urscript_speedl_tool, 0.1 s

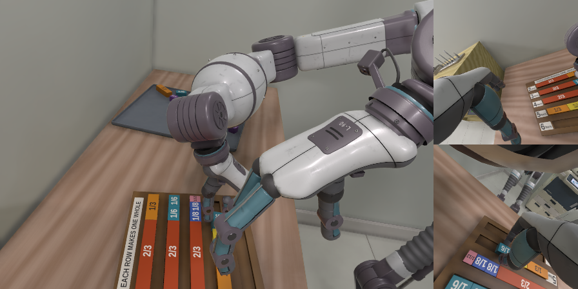R 70 498 531, -19 98 -3, 98 19 4, 10, tips 22 35 153, 23 79 155, 9 54 89. L 110 281 275, 0 100 0, 95 0 32, 119, tips 22 14 152, 30 -130 154, 6 -130 154. Base. Camera 543, 7 51 86, 99 -13 0

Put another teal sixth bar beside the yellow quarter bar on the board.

speedl(in_tool([-0.010, 0.007, 0.002, -0.08, -0.04, 0.01]), a=5) # right
rq_move(255) # right
set_thumb([0.000, 0.000, 0.000]) # right
set_index([0.000, -0.010, -0.001]) # right
set_middle([-0.001, -0.001, -0.010]) # right
speedl(in_tool([0.000, 0.000, 0.000, 0.00, 0.00, 0.00]), a=5) # left
rq_move(0) # left
set_thumb([0.000, 0.000, 0.000]) # left
set_index([0.000, 0.000, 0.000]) # left
set_middle([0.000, 0.000, 0.000]) # left
set_base([0.000, 0.000, 0.00])
